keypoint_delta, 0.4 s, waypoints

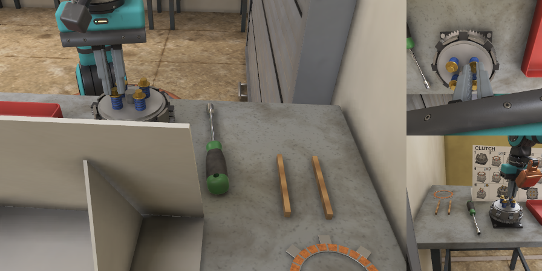R -134 276 485, 0 100 0, -99 0 -15, 9. Camera 391, 0 61 79, 100 0 0

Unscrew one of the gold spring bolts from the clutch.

R500499499510501477488501524
